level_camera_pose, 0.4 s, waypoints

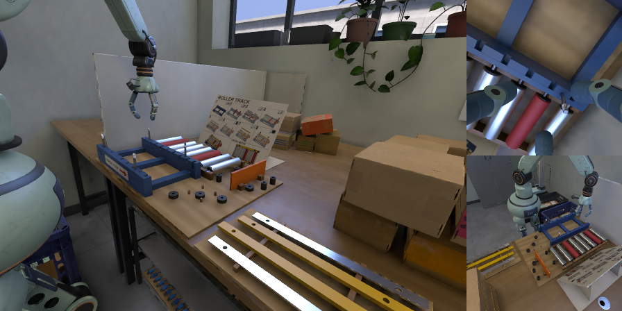R -337 168 878, 0 100 -2, -74 1 67, 56, tips 0 -36 147, 31 18 146, -31 18 146. Base. Camera 1108, 2 34 94, 100 -6 0
R416542469500600498426501567056t500500500i500500500m500500500 B500500500

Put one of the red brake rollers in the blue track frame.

R429554498500600499427501568056t500500499
